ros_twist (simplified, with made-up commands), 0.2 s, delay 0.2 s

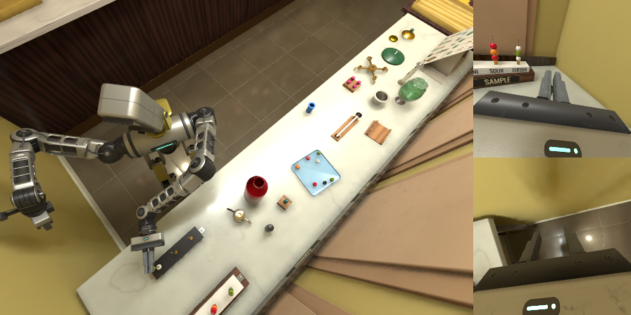R 236 -529 971, 13 -39 -91, -95 -31 0, 45. L 568 -197 990, 97 -22 0, -22 -97 0, 6. Base. Camera 618 96 1905, -33 18 -92, 41 91 4

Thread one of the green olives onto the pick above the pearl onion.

right_twist: {linear: {x: 0.000, y: 0.000, z: 0.000}, angular: {x: 0.00, y: 0.00, z: 0.00}}
right_gripper: {position: 0.045}
left_twist: {linear: {x: 0.002, y: 0.002, z: -0.038}, angular: {x: 0.00, y: 0.00, z: 0.00}}
left_gripper: {position: 0.008}
cmd_vel: {linear: {x: 0.000, y: 0.000}, angular: {z: 0.00}}
